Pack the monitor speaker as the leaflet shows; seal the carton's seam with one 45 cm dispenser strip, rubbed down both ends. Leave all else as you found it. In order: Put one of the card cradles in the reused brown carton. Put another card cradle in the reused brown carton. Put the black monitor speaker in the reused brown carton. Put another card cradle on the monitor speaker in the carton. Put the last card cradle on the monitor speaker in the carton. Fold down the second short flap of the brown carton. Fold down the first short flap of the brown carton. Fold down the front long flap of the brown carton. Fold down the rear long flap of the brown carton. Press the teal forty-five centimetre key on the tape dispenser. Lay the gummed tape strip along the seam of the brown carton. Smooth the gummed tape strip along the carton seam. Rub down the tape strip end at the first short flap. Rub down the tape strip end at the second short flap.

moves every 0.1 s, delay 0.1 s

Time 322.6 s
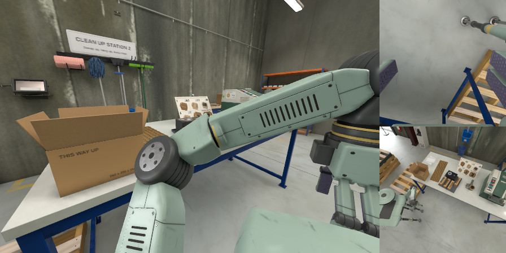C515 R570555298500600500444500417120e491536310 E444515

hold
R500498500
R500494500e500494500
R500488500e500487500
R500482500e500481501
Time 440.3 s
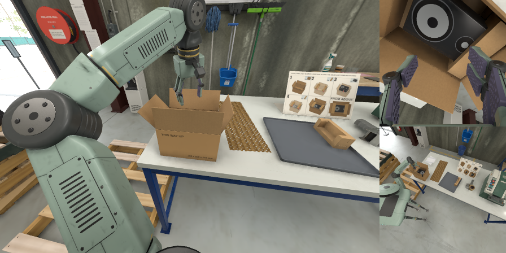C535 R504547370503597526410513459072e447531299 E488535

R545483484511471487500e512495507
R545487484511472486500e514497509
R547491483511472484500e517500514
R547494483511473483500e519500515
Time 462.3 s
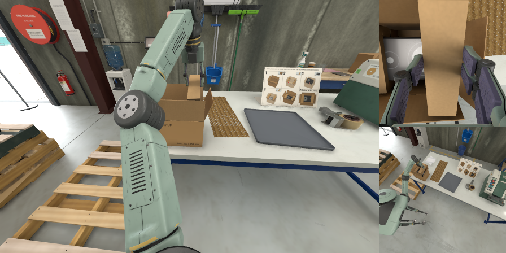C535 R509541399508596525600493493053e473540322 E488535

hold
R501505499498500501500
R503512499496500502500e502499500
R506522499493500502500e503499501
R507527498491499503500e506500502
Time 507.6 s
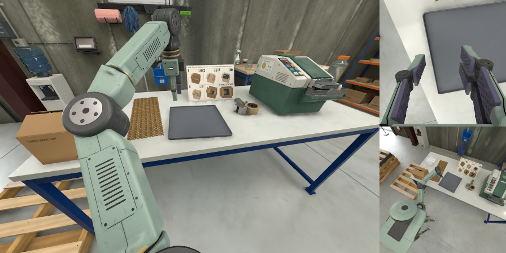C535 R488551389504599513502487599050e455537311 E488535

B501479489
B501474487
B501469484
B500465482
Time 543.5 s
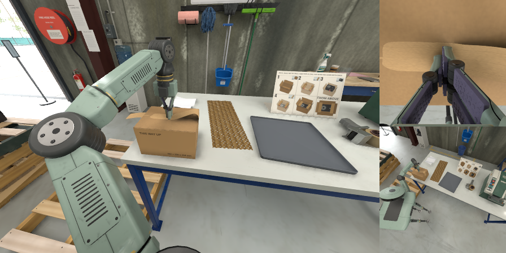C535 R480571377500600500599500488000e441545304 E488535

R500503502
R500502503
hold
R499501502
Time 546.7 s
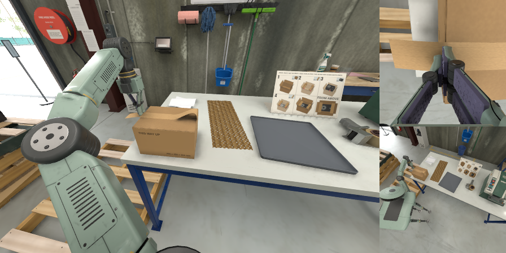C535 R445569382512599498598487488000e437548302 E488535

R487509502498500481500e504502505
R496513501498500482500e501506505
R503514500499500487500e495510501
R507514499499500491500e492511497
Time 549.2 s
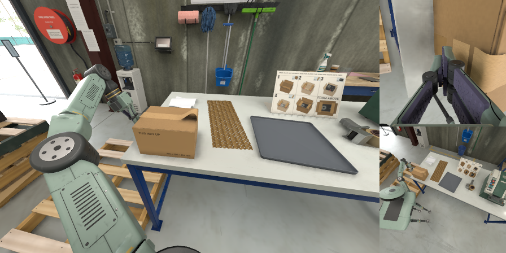C535 R439584383543590496590457489000e433558302 E488535

R500452499504502517500
R504463499507513514500
R510477498509527510500
R515490498509539506500
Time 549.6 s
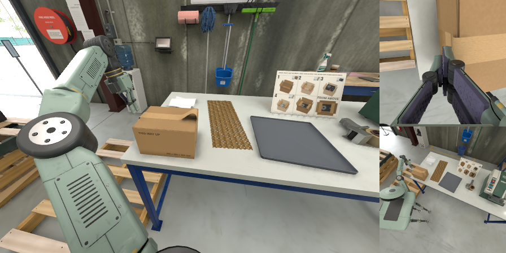C535 R439566382522598500595479475000e439544301 E488535

R518497498509546504500
R520499497508550504500
R520499497508550503500
R520499498507550503500
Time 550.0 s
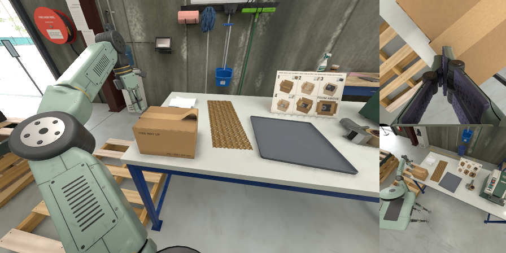C535 R447565381515599500561491421000e438543300 E488535

R519499498507550503500
R520499497506549503500
R519499497506549503500
R519499497505550503500
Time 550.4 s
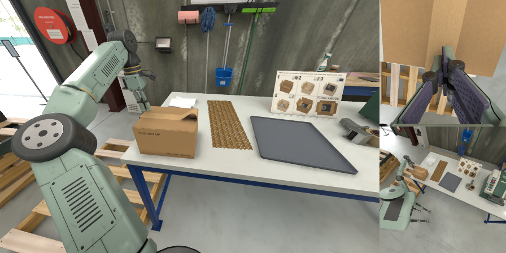C535 R454564380512599500503500400000e438544300 E488535

R520499498504551503500
R520499498504551504500
R521499497503551504500e505498503
R520499497503551503500e505495502
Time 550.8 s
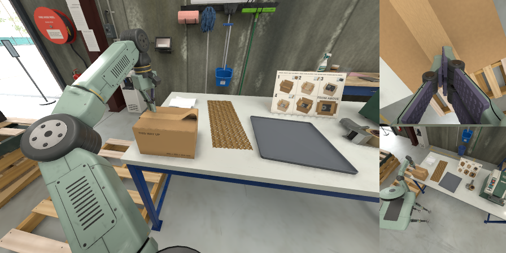C535 R463564379506600500430505428000e439545302 E488535

R520499497502551503500e506495503
R519500498501550503500e506496504
R520502497500545503500e505498504
R519509497500531502500
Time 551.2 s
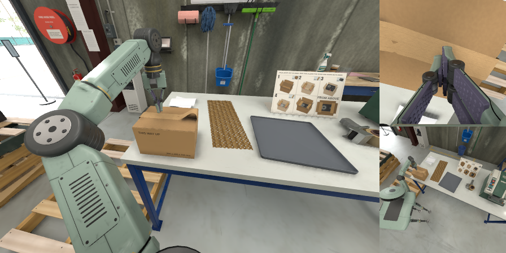C535 R471563378501600500400501491000e441543303 E488535

R517517497500516501500
R511519499
R507515499500501500500
R503508499
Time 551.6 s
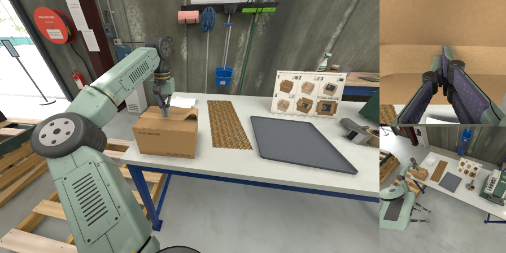C535 R477569377500600500401500512000e441546304 E488535

R502503499
R506503500
R512502499
R521501497
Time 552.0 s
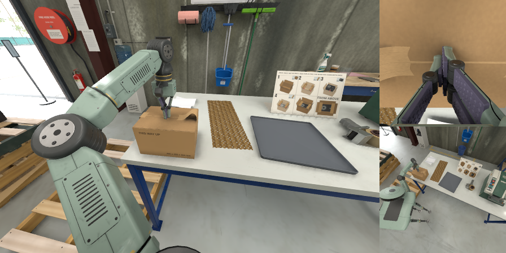C535 R479570377499600500401499512000e440547304 E488535

R528502497
R532501496
R533503496
R533503496
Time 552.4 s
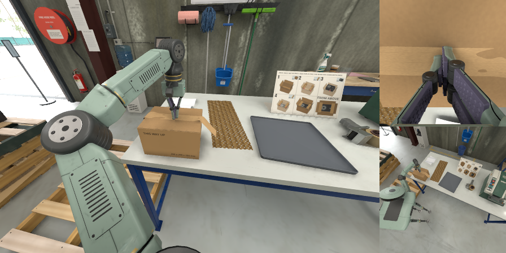C535 R488570376499600500401499512000e443546307 E488535

R533502496
R533502495
R533502495
R526502497
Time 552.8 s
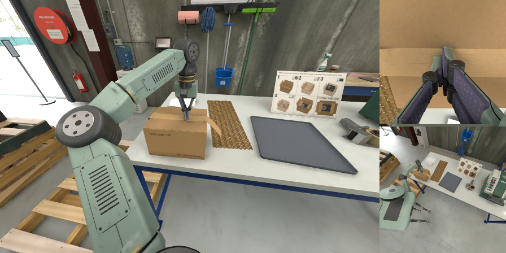C535 R502571374499600500401499512000e448545310 E488535

R519502498
R509502499500500499500
R505502499
hold
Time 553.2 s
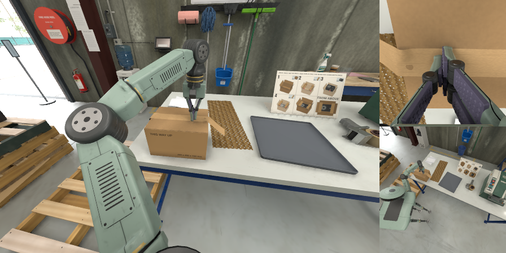C535 R508571373499600500401499512000e451544312 E488535

hold
hold
hold
hold
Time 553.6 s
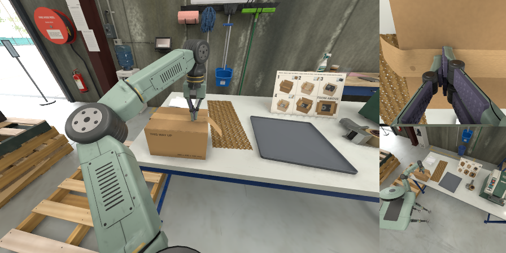C535 R509570373500600500401500512000e451544312 E488535

hold
hold
hold
hold
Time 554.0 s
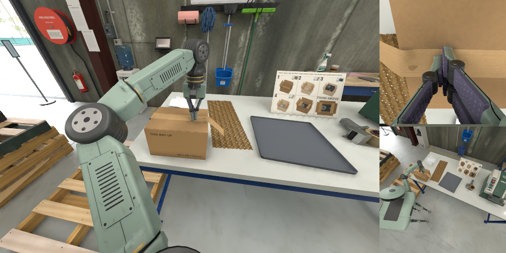C535 R508571373500600500401500512000e451544312 E488535

hold
hold
hold
hold
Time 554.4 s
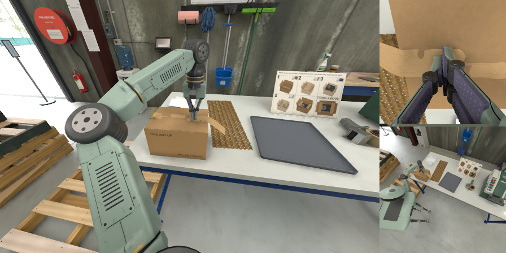C535 R508571373500600500401500512000e451544312 E488535

hold
hold
hold
hold
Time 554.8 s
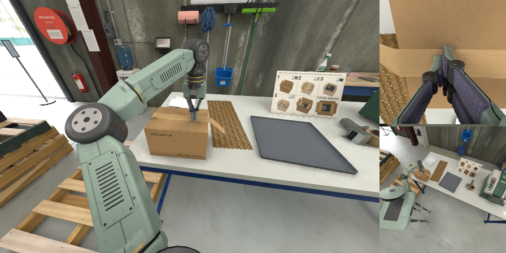C535 R508570373500600500401500512000e451544312 E488535

hold
hold
hold
hold
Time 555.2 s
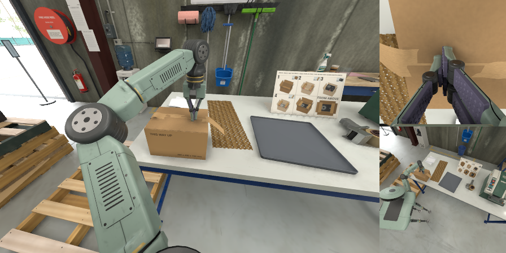C535 R508571373500600500401500512000e451544312 E488535

hold
hold
hold
hold
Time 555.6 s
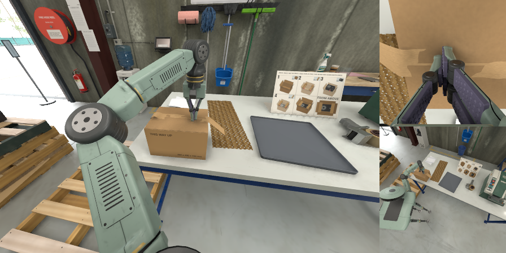C535 R508571373500600500401500512000e451544312 E488535

hold
hold
hold
hold
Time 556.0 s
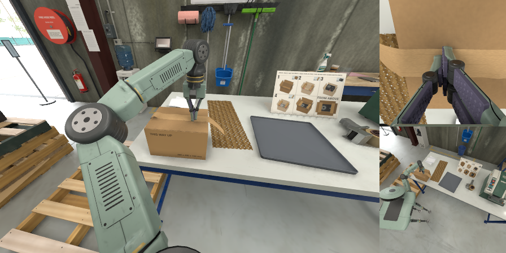C535 R508571373500600500401500512000e451544312 E488535

hold
hold
hold
hold
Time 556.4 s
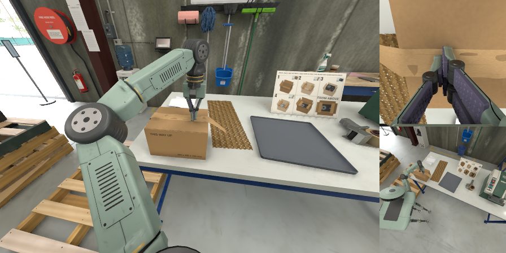C535 R508570373500600500401500512000e451544312 E488535

R504501503
R510500506
R519501505
R525502502
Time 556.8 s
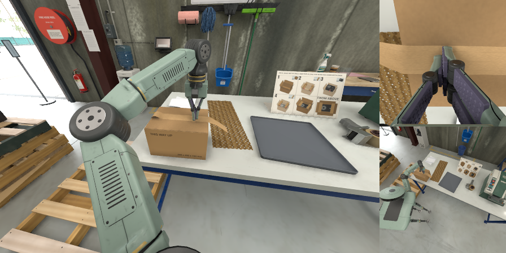C535 R511571374500600500401500512000e453544313 E488535

R525502499
R521501498
R514502498
R506502499
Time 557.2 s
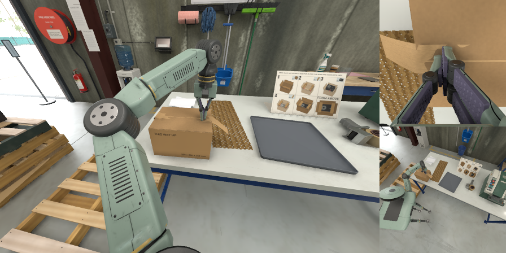C535 R519571374499600500401499512000e458543316 E488535

R504499500
R505495500501499501500
R500500501500500499500
hold
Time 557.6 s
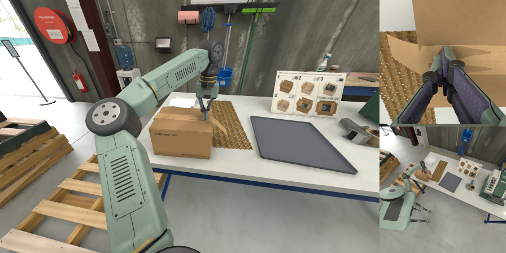C535 R520571373499600500401499512000e459543317 E488535

hold
R499500500
hold
hold
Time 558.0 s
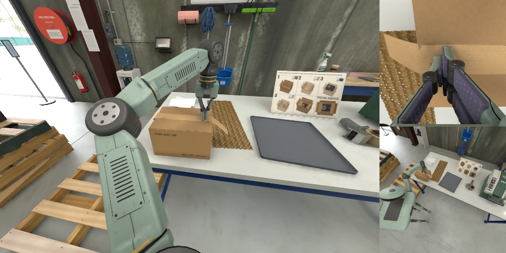C535 R520571373499600500401499512000e459543317 E488535

R500496500
R502493500501500501500
R511493499503500502500
R520497497505500504500
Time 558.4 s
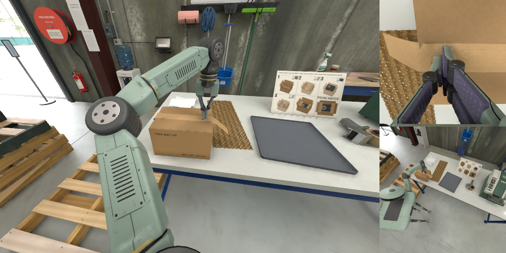C535 R520569373498600501401498512000e459542316 E488535

R525499496506499505500
R524500497507499505500
R519500498506500504500
R513500498504500503500
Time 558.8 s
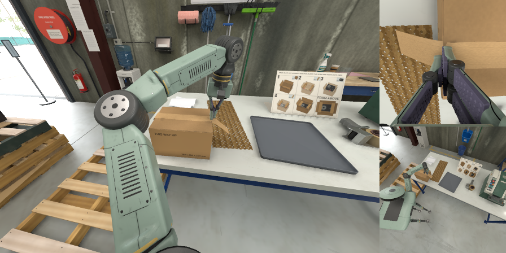C535 R530568372492599509401491511000e465539317 E488535

R507500499
hold
hold
hold
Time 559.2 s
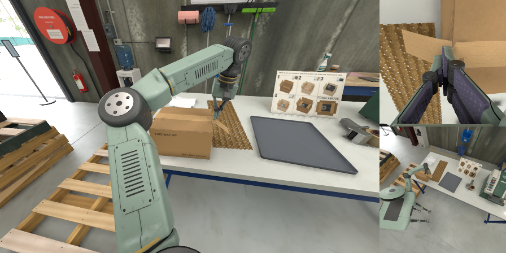C535 R532568372490599512401488510000e467537318 E488535

hold
hold
R505502499504500504500
R509506499509499508500
R509510498511498512500
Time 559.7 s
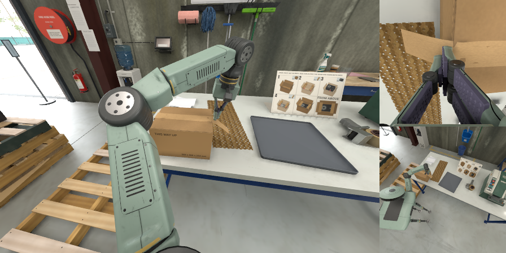C535 R534569372487598515402485510000e468537318 E488535

R504514499511497514500
R497515500507497511500
R493514501503498507500
R492516501501499506500
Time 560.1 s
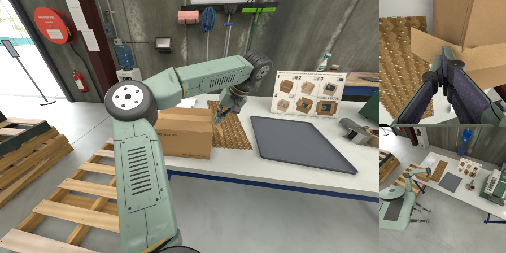C535 R535574371471592526405469504000e472533317 E488535

R495519501501499506500
R498523500501499506500
R500524500500498506500
R500525500500499504500
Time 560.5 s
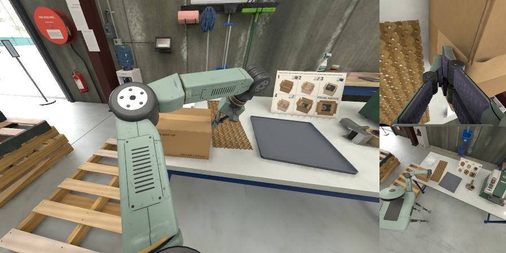C535 R532583372462588527408460501000e473535318 E488535

R501525500
R499525500
R499524500500500500500
R500520500
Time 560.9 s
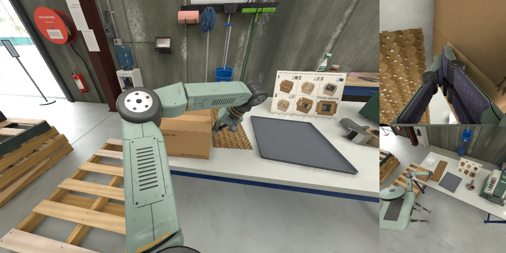C535 R532593372459587527409458501000e474538321 E488535

R501516499
R500509500
hold
R500500500
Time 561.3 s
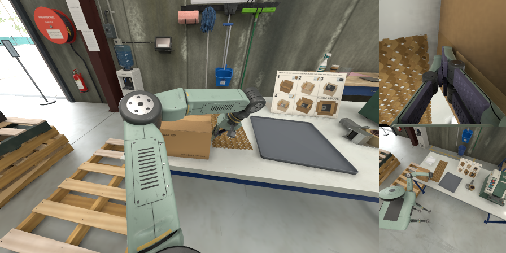C535 R532598372459587527409458500000e473541322 E488535

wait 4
R503495500
R507488500
R509475499499500497500
R509464499497501494500
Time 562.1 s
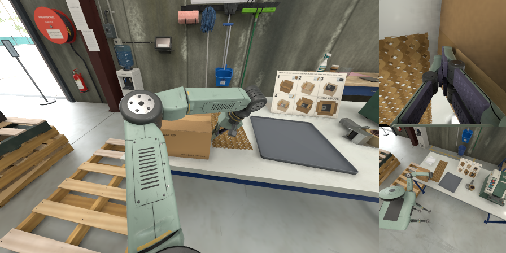C535 R534596372459587527409458500000e474540322 E488535

R506454500495502490500
R504449501494502488500
R501448501494501487500
R499452500495496486500
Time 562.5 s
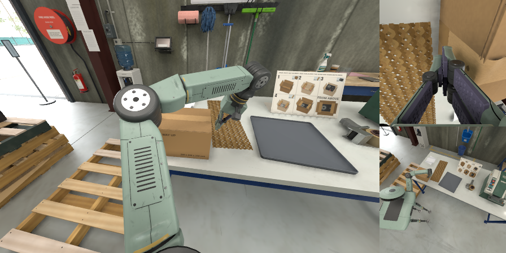C535 R537579372471593522405469504000e474536319 E488535

R493469501498481487500
R488485502502464488500
R485496503504451489500e488501496
R484499502504448490500e488505498
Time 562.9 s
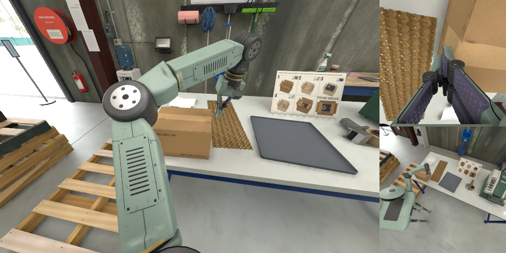C535 R535565372484598515402486489000e471533316 E488535

R483500503504446491500e488503496
R483499503504446491500
R483499502503445491500e488503496
R483499502502446492500e489505498
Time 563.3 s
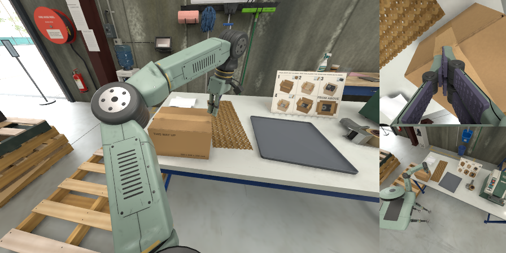C535 R528564373489599511441502419000e466533314 E488535

R483500502501446493500
R484500502501446494500
R483499502501445494500e490503497
R484499502500447494500e490504498
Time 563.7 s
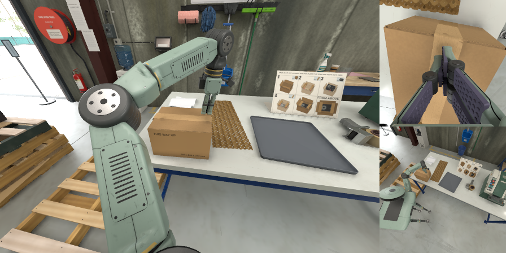C535 R522564373493600507505507400000e462533312 E488535

R483500503499447495500e492499494
R483499502499446496500e493499494
R484499501499447497500e492503497
R484502502498451497500
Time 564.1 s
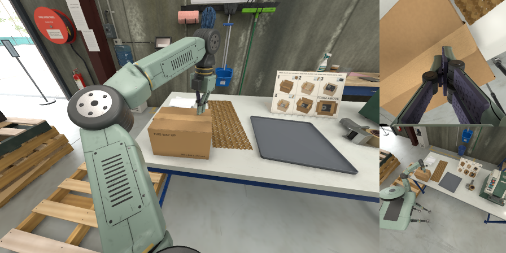C535 R515564374497600503573504432000e458534311 E488535

R484510503499464498500
R485517502499481499500
R490517501500493499500
R494514501
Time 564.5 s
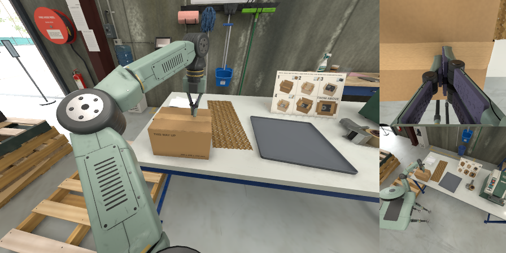C535 R508566375500600500599500484000e454535309 E488535

R498508500500500500500
R498502500
R493502501
R487502502
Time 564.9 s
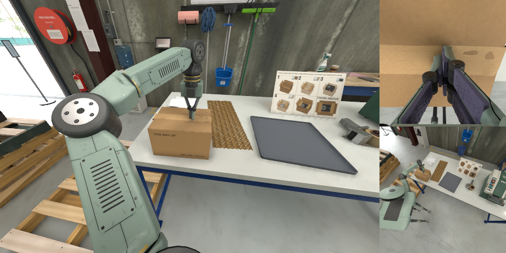C535 R506571376500600500599500488000e452537308 E488535

R477501503
R470501504
R466502505
R466502505
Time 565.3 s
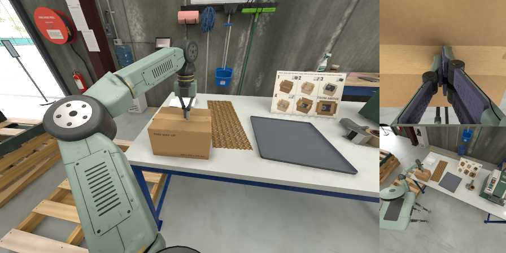C535 R498571376501600500599499488000e449538306 E488535

R466502505
R465502505
R464502505
R466502504
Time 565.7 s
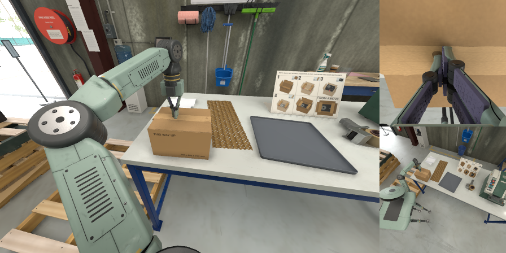C535 R485571378501600500599499488000e444539303 E488535

R465502505
R467502505
R473502504
R479502502
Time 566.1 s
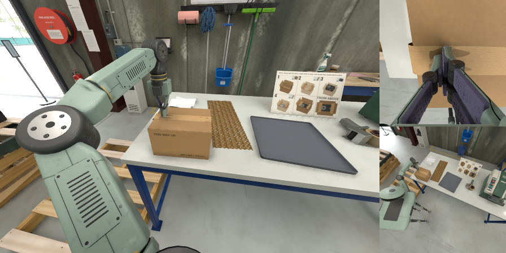C535 R472571380501600500599499488000e441541301 E488535

R488502501
hold
hold
hold
R497497499
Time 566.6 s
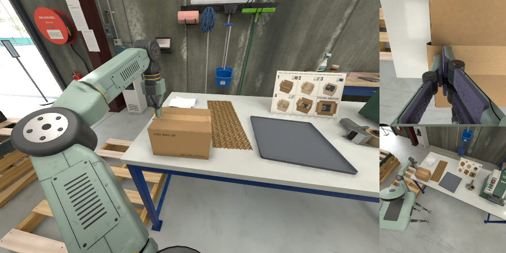C535 R467571381501600500599499488000e440541300 E488535

R495493497500499499500
R488493498500499494500
R481496500499500489500
R476502503498500484500
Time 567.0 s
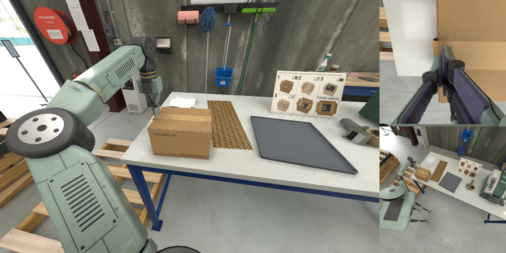C535 R463569380506600500599494489000e439541299 E488535

R478506503498500482500
R486511502498500481500
R494515501498500481500
R502516500498500485500
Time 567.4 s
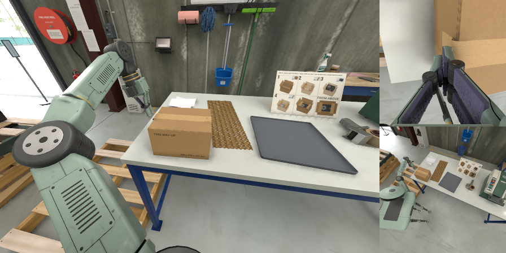C535 R456572381531595497594469489000e435548300 E488535

R507515499498500490500
R509514499499500493500
R506517499500500493500e492511497
R504521500499500492500e492511493
